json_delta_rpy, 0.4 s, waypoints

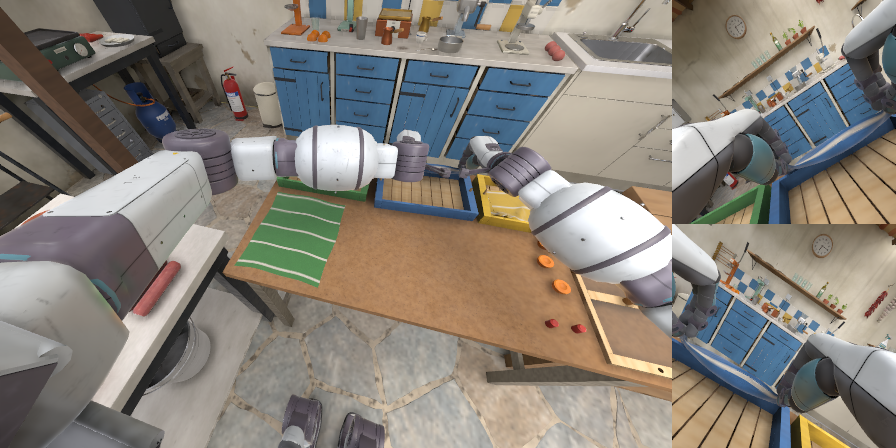R 872 -234 106, 43 3 -90, 90 7 43, 0, tips 18 50 154, 26 63 155, 6 61 154. L 851 -39 103, 42 3 -91, -91 -7 -42, 0, tips 19 -63 150, 31 -75 154, 6 -89 152. Base. Head 15 54. Camera 201 19 595, 56 15 -81, 26 -97 0

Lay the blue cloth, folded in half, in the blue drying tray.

{"right": {"position": {"x": -54.4, "y": -3.5, "z": -26.0}, "rotation": {"roll": 0.0, "pitch": 0.1, "yaw": 0.0}, "thumb": {"thumb_x": 6.6, "thumb_y": 33.6, "thumb_z": -13.6}, "index": {"index_x": 3.4, "index_y": -19.9, "index_z": -8.9}, "middle": {"middle_x": 1.0, "middle_y": -9.2, "middle_z": -4.8}}, "left": {"position": {"x": -55.6, "y": -3.8, "z": -26.5}, "rotation": {"roll": 0.1, "pitch": 0.2, "yaw": 0.1}, "thumb": {"thumb_x": 6.3, "thumb_y": -18.7, "thumb_z": -9.0}, "index": {"index_x": -1.3, "index_y": 18.1, "index_z": -6.9}, "middle": {"middle_x": 0.0, "middle_y": 0.1, "middle_z": 0.0}}, "base": {"forward": -0.1, "left": -0.2, "turn_left": 0.0}}
